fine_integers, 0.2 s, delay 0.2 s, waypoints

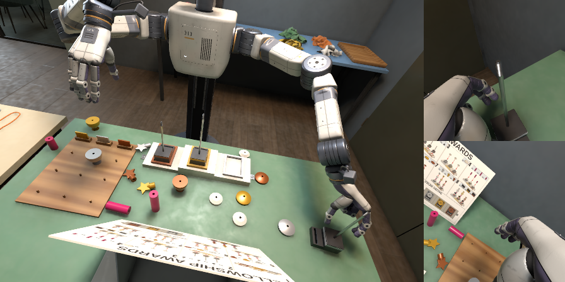R 618 -160 1111, 0 0 -100, 100 0 0, 96, tips 15 -12 123, 21 106 124, 4 106 125, -13 107 122, -28 104 102. L 746 565 869, 45 -10 -89, -20 -98 1, 66, tips 15 -7 125, 23 -87 126, 6 -88 125, -10 -40 66, -21 -39 60. Base. Camera 1067 156 1417, -72 -2 -69, -14 98 12
61785,-15967,111107,22204,22211,-13,9600,1495,-1202,12307,2111,10563,12425,395,10632,12533,-1254,10666,12163,-2814,10435,10223,74558,56460,86876,29847,-3029,7236,6576,1500,-671,12461,2347,-8743,12557,596,-8751,12536,-980,-3997,6599,-2145,-3907,5971,0,0,0

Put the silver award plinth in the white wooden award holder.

61763,-15978,111110,22209,22219,-3,9600,1492,-1200,12307,2112,10562,12425,393,10631,12533,-1256,10666,12164,-2815,10434,10224,76056,56223,85873,30237,-1916,7281,6560,1513,-642,12461,2347,-8725,12557,596,-8680,12562,-985,-3996,6606,-2121,-3909,5996,-4,87,4
